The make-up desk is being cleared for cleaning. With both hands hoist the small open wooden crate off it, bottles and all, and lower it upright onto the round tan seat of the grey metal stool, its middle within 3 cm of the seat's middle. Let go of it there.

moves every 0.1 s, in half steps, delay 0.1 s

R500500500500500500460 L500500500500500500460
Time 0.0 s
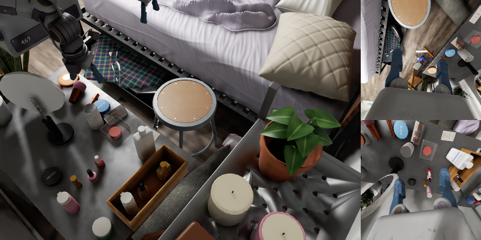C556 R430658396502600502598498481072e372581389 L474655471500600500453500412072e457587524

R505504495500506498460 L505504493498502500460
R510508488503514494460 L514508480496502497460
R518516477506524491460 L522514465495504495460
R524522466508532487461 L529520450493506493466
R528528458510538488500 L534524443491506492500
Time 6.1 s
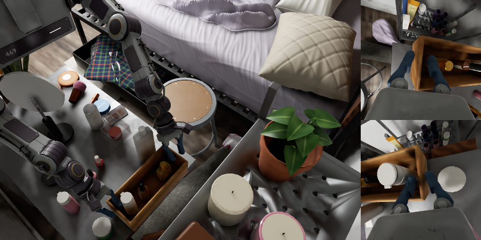C556 R452715312557576470442511419018e375645357 L498715358530579447427483433026e456642435

R507514497 L500516500
hold
L500504500
hold
R500500500500500500482 L500500500500500500474
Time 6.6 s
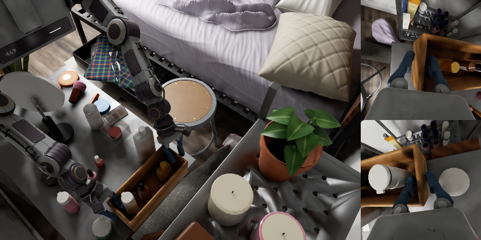C556 R453717312557576469442511419018e377648360 L498717358531579447427483433026e456644434

hold
hold
hold
hold
hold
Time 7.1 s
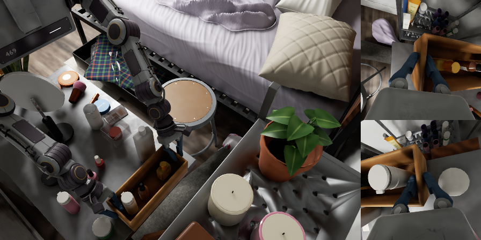C556 R453717311557576469442511419008e377648359 L499717358531579447427484433008e456644434

hold
hold
hold
hold
R500486500 L500486498
R500470500 L500470498
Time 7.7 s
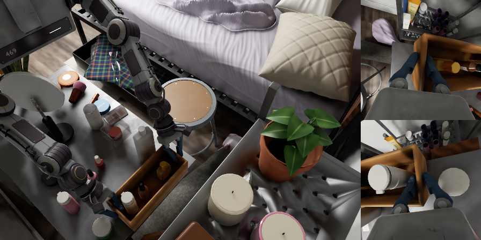C556 R453717312557576469442511419007e377648360 L499717358531579447427484433008e456644434

R502440498 L500440498
R505416497 L503416496
R505394497 L503394496
R502386498 L500386498
R500386498 L500388498
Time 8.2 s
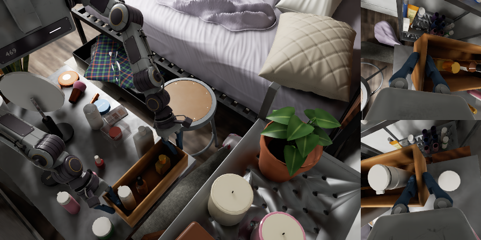C556 R453703312557576469442511419007e373638354 L498703359531579447427484433008e459633436

R502396498 L500396498
R502416498 L500416498
R502438498 L500438498
R502462498 L500460498
hold
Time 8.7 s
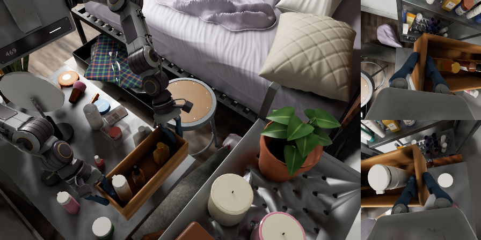C556 R453685312557576469442511419007e370625352 L498685359531579447427484433007e461620439

hold
R500494498
hold
hold
hold
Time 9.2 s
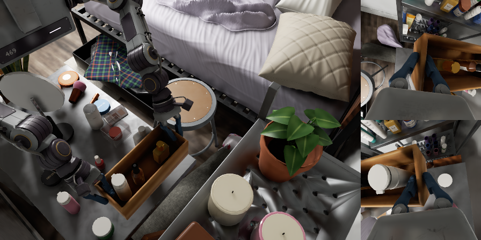C556 R453683311557576469442511419007e370624352 L498683358531579447427484433007e461618440

hold
R502496498
L502498498
hold
R502496498500500498500
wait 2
L500496500500502500500 B500501500
B500505502
R502498500 B499514506
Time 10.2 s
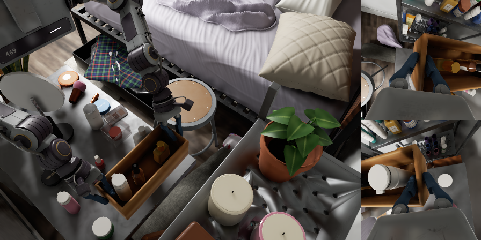C556 R453683311557576469442511419007e370624352 L499683358531579447427484433008e461618440

B498524511
B497534515
B497543519
L502498500 B496551523
B496558526
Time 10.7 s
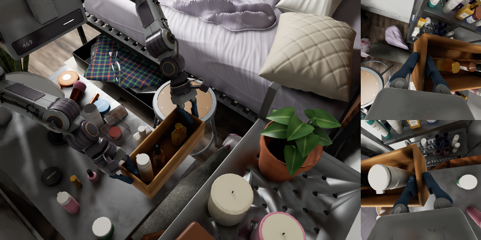C556 R471683328559576472446511416007e383624363 L514683378533579449431484430008e470618454

B496563528
B496566529
B496569530
B496570531
B495569531
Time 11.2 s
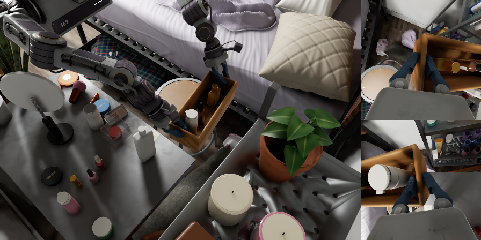C556 R507683367561576479455511411007e415624391 L544683420539579453439484423008e492618491

B495567530
B496564528
B497559526
B497552523
B497544520
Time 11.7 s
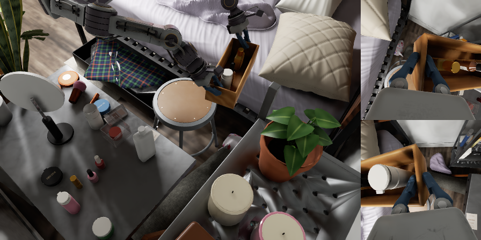C556 R538683408563576485465511407007e444624423 L569683465544579457447484417008e510618530

B498536516
B499527512
B500517507
hold
hold
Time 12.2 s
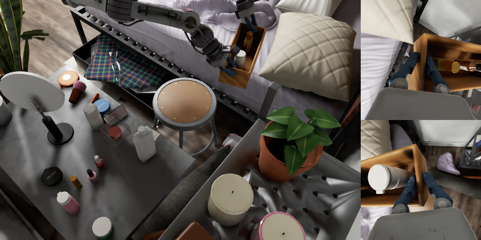C556 R550683428564576488469511405007e457624440 L579683486545579459451484414008e517618551

hold
hold
hold
hold
hold
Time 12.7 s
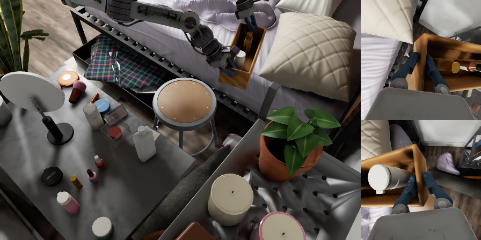C556 R549683427564576488469511405007e457624440 L578683485545579459451484414008e517618551

R491504505 L491504505
R480514513 L480514513
R459528523 L459528523
R444542531 L444542531
R428556542 L428556540
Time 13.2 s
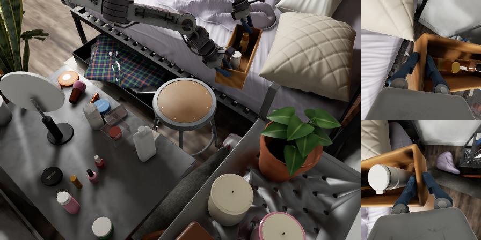C556 R545686429564576488469511405007e455624437 L574686488546579459451484414008e518617554

R416570548 L416570548
R409580553 L410580551
R408588553 L408586553
R412592552 L410592549
R414596550 L414594548e514550525
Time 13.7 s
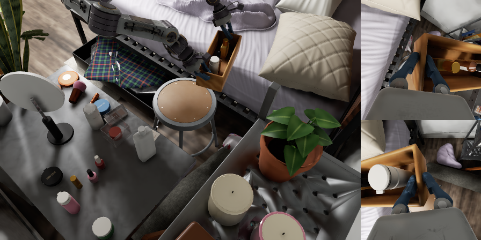C556 R527702439564576488469511406007e445627428 L556702498546579459451484414008e522618564

R418598549 L417600546e513564520
R421602547 L421602543
R427606544 L426606540
R432610541 L431608537
R437614538 L435614535
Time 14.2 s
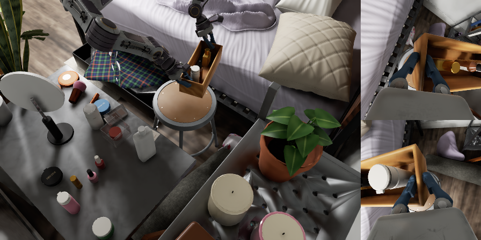C556 R510724449564576488469511406007e442639425 L539725507546579459451484414008e524631568

R441616536 L440618532
R447620533 L444620529
R452622528 L451622526e468596472
R461626526 L458626521e458600470
R466626520 L465626516e448604473
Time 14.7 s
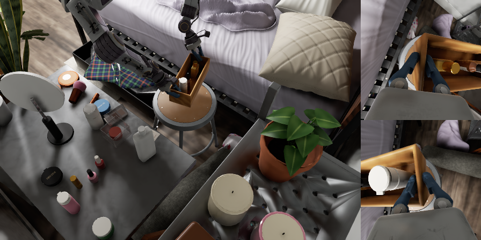C556 R498750456564576488469511406007e442656431 L528751514546579459451484414008e520651564

R475620518 L473620514e441602478
R481608513 L480608509
R488590508 L489590504
R495572505 L494572501
R497554504 L496552499
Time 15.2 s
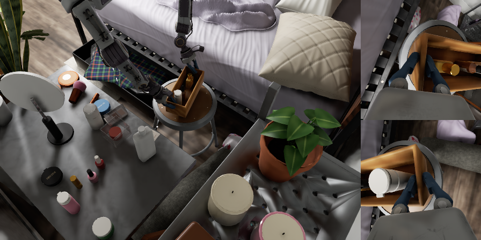C556 R494774458564576488469511405007e441675445 L523775517545579459451484414007e508672560

R500538502 L498536500e464540506
R502524502 L500522498e475528506
R504514501 L500514498e483518505
R504506501 L503506496e492510501
hold
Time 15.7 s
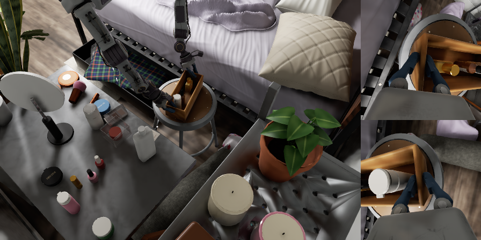C556 R493782459564576488469511405007e438683454 L522782517546579459451484414007e500680560

hold
hold
R504502501500500500511 L503502496500500500518
R502498500 L501498496
R497484504 L498486498
R487464504 L494466501
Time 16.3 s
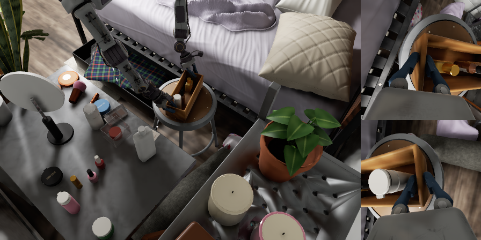C556 R494782459564576488469511406013e438683454 L522782517546579459451484414008e500680560

R478432508 L487432504
R471404513500500500540e517420416 L483404507500500500540
R467382515500500500540 L480382509500500500540
R465376512500500502540 L481376507500500500540e567404524
R469384513500500500540 L483384507500502500534
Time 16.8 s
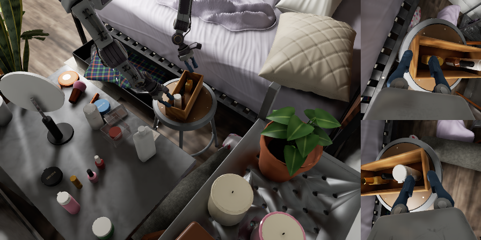C556 R489767461564576488469511406030e441671440 L519767518546579459451484414037e512668564

R476400512500498500533 L485400505
R482426509 L489426504
R489448506 L493448503
R494470501 L498470500
hold
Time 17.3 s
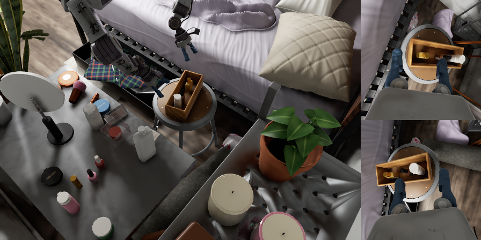C556 R483747464564576488469511405072e440657430 L516747519545579459451484414071e520654569

L500496500
R500500500
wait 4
R498502500 L498502500
hold
hold
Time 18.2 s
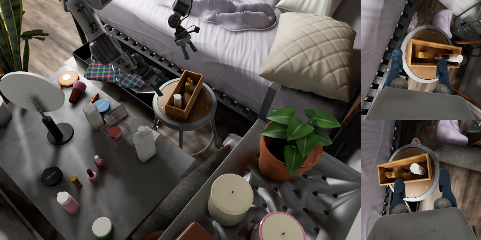C556 R483745463564576488470511405072e439656429 L516746519545579459451484415071e521653569

hold
hold
hold
hold
hold
